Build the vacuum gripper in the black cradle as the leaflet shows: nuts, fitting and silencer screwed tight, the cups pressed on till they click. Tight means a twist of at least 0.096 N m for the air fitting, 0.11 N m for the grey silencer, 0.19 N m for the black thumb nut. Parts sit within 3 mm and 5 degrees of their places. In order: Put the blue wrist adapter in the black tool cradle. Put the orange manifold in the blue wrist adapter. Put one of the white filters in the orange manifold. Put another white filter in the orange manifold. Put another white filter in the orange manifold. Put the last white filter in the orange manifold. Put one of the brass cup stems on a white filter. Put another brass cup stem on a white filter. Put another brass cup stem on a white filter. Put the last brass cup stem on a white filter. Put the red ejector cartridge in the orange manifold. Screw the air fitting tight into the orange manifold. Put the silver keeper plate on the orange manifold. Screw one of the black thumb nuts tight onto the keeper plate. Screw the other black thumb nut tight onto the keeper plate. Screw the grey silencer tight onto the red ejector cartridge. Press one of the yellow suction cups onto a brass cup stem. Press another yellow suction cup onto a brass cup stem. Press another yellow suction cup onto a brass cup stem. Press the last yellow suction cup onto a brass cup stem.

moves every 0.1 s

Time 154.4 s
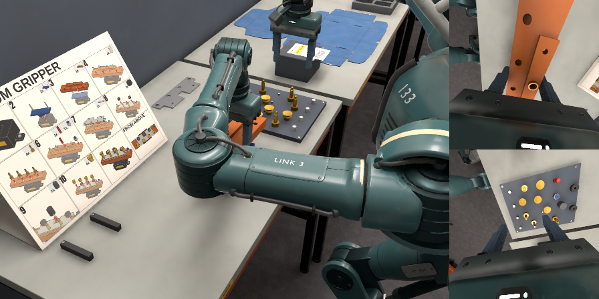C537 R540634520500600500411500546074e610591542 L501656461500600500412500547058e490608387

L500502500
L500502500
L500502500
L500503500
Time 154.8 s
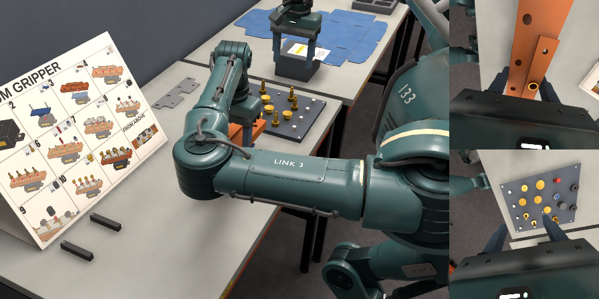C537 R540634520500600500411500546074e610591542 L501658461500600500412500547058e490608387

L500503500
L500503500
L500502500
L500501500
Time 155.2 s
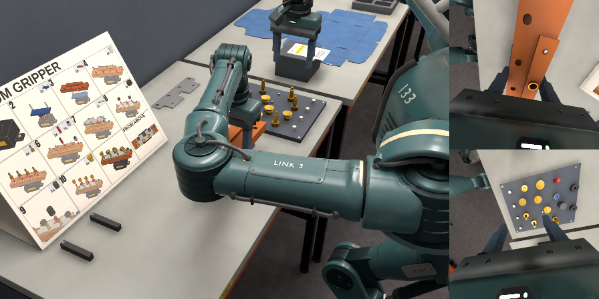C537 R540634520500600500411500546074e610591542 L501659461500600501412500547058e490609387

L500501500
L500502500
hold
L500501500
